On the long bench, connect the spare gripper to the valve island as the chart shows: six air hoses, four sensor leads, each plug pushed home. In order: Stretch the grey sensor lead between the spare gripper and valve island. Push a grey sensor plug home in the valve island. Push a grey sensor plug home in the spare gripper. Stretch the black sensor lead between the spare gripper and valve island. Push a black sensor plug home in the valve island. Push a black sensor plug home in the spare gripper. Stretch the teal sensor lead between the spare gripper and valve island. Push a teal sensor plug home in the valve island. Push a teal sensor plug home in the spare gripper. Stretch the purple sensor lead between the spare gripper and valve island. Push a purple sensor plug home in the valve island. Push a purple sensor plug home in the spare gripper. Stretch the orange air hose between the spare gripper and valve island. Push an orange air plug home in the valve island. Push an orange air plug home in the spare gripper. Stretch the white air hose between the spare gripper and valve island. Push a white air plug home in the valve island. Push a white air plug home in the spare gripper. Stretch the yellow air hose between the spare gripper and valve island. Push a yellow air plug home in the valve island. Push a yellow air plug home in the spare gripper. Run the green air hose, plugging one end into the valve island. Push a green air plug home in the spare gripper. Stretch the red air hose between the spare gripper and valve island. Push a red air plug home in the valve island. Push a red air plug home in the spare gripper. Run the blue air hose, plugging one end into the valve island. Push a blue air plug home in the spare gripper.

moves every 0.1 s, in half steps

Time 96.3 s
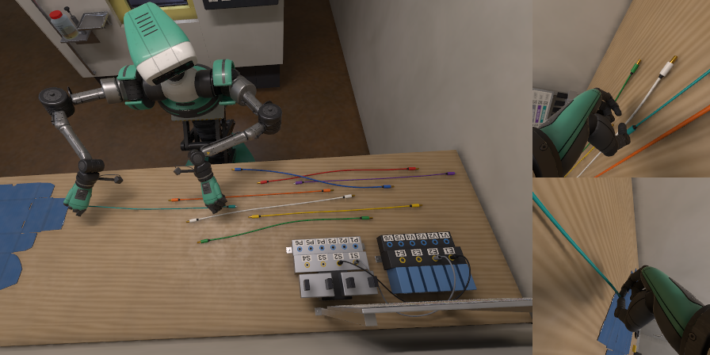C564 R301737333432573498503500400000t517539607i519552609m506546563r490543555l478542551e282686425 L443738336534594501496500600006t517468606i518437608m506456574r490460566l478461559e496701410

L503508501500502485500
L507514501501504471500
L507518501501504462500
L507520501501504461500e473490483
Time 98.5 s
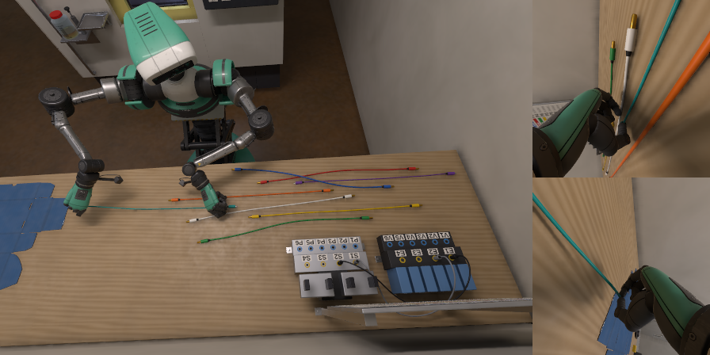C564 R301737332432573498503500400000t517539607i519552609m506546563r490543555l478542551e282686425 L447751336568573500500499600006t517467606i518437608m506456574r490460566l478461559e487704404

L501510502
Li501506499
Li501506499
Lt500499500i500501499
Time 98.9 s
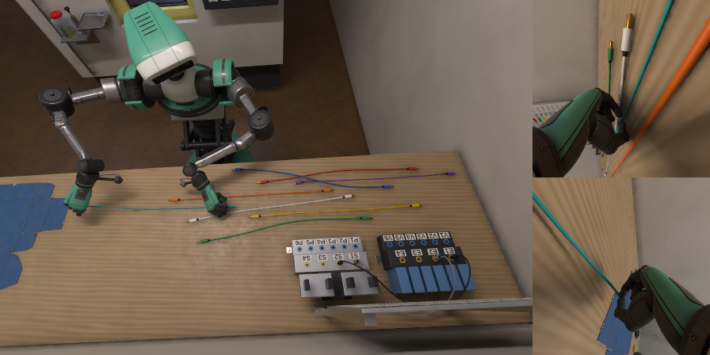C564 R301737333432573498503500400000t517539607i519552609m506546563r490543555l478542551e282686425 L447752336568573500500500600000t517464606i518441609m506456574r490460566l478461559e487704404

Lt500499500
L501504502t500498500
Lt500498500
Lt500498500
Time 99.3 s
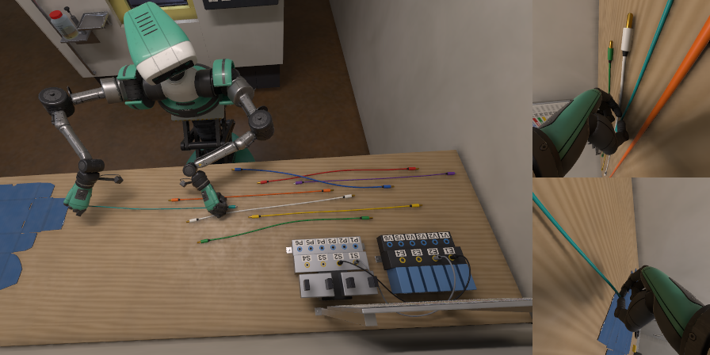C564 R301737333432573498503500400000t517539607i519552609m506546563r490543555l478542551e282686425 L447752336568573500500500600000t517462606i518440608m506456574r490460566l478461559e487704404

Lt500497500
hold
Lt500497500
Lt500497500
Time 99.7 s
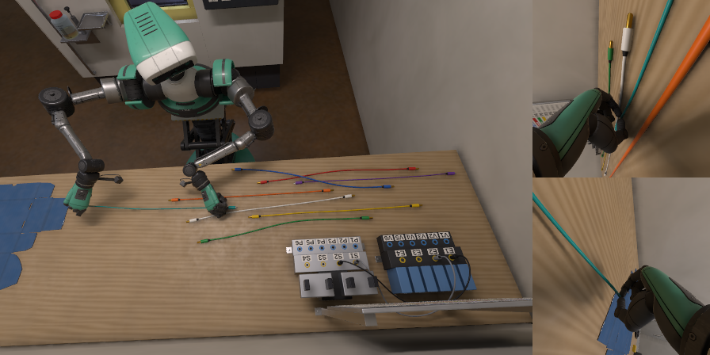C564 R301737333432573498503500400000t517539607i519552609m506546563r490543555l478542551e282686425 L447752336568573500500500600000t517459606i518440608m506456574r490460566l478461559e487704404

Lt500497500
Lt500497500
Lt500497500
Lt500496500
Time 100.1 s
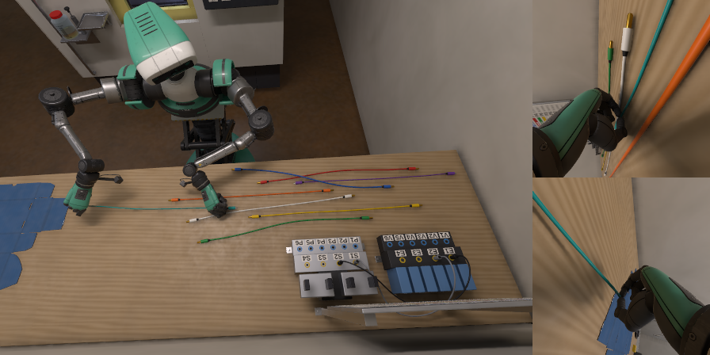C564 R301737333432573498503500400000t517539607i519552609m506546563r490543555l478542551e282686425 L447752336568573500500500600000t517456606i518440608m506456574r490460566l478461559e487704404

Lt501497498i501505498
Lt502489492i502513493m500500497r500500498l501499498
Lt504482485i504520487r500500497
Lt504481484i505521486m500500497l501499497
